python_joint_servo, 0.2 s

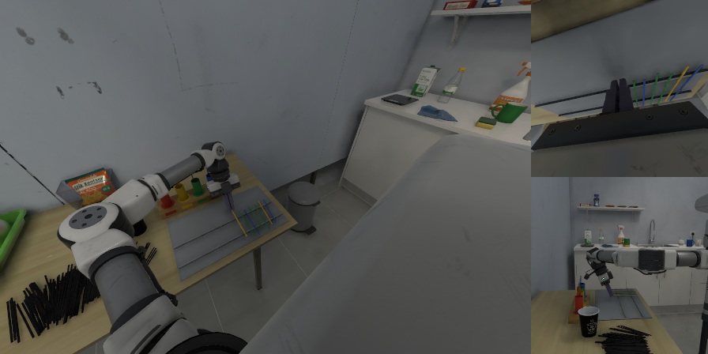R joints -15 93 94 85 67 98 120, 667 -252 36, -38 7 -92, -18 -98 0, 3. Torso joints 518. Base. Camera 234 -56 570, 58 -50 -64, -66 -75 0
arm.servo_j([-0.259, 1.624, 1.646, 1.487, 1.166, 1.704, 2.087])
arm.gripper.move(0.003)
torso.move(0.518)
base.move(0.000, 0.000, 0.000)

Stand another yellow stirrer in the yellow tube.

arm.servo_j([-0.315, 1.708, 1.598, 1.589, 1.218, 1.661, 2.034])
arm.gripper.move(0.000)
